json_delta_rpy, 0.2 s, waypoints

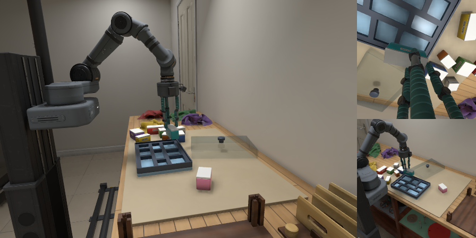R 487 58 139, 2 0 -100, -93 36 -2, 42. Base. Camera 356 -935 396, 17 96 -23, 98 -18 -3

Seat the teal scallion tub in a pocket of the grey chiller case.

{"arm": {"position": {"x": -62.5, "y": -68.5, "z": -14.9}, "rotation": {"roll": -0.5, "pitch": 0.6, "yaw": -5.1}, "grip": 0.25}, "base": {"forward": 0.0, "left": -0.7, "turn_left": 0.0}}
